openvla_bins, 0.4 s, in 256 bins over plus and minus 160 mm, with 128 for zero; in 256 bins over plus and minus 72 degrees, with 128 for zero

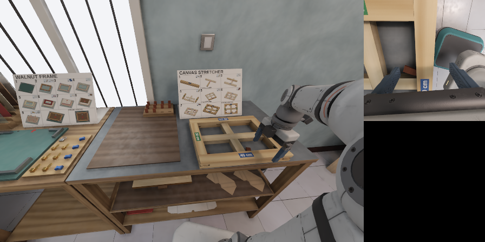R 343 112 498, -5 81 59, 19 58 -79, 98. Base. Camera 461, 0 -80 -60

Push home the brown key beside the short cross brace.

129 154 142 128 136 130 228 128 128 128
